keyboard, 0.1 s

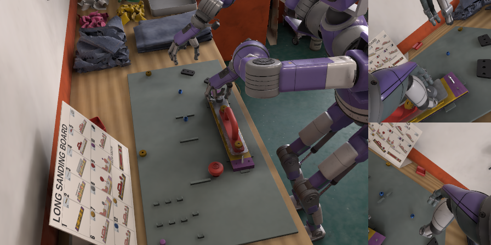R -44 754 1129, 0 100 0, -98 0 -19, 64, tips 15 7 125, 24 86 125, 6 86 126, -10 40 66. L 77 858 1011, 0 100 -1, 98 0 18, 37, tips 15 -20 124, 24 -73 125, 7 -73 125, -10 -41 63. Base. Camera 915, -5 70 72, 100 7 0

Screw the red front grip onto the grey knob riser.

L> ring 0 0 1
